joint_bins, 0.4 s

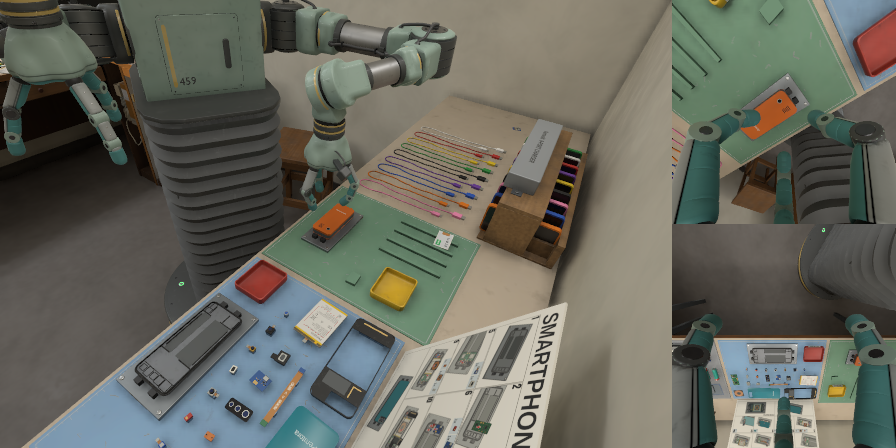R joints 106 49 -74 118 -120 140 110, 390 -229 314, 0 0 -100, 0 100 0, 142, tips 0 -82 147, 71 41 147, -71 41 147. L joints 92 40 -95 120 -123 104 -18, 419 157 119, 0 0 -100, 40 -92 0, 61, tips 0 39 146, 34 -19 146, -34 -19 146. Torso joints 345. Base. Camera 981 -130 584, -66 38 -65, 45 89 6

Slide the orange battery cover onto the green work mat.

128 128 128 128 128 128 128 255 128 128 128 128 128 128 128 128 128 117 134 124 132 116 122 144 111 128 128 128 128 128 128 128 128 128 128 128 128 128
